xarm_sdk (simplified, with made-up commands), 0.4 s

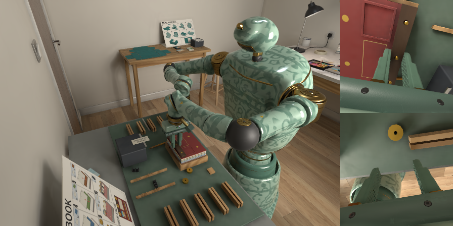R 369 -193 56, 0 0 -100, 8 -100 0, 55. L 502 0 92, 0 0 -100, 100 -1 0, 19. Base. Camera 799 627 699, -33 -77 -54, -91 41 -2
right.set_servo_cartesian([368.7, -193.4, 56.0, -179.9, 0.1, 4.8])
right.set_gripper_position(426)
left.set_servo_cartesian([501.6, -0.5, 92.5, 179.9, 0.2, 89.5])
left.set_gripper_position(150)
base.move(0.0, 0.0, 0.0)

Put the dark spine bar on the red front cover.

right.set_servo_cartesian([414.4, -198.7, 57.0, -180.4, -0.1, 27.7])
left.set_servo_cartesian([501.1, -0.6, 87.4, 179.9, 0.2, 89.5])
left.set_gripper_position(265)
base.move(0.0, 0.1, 0.0)
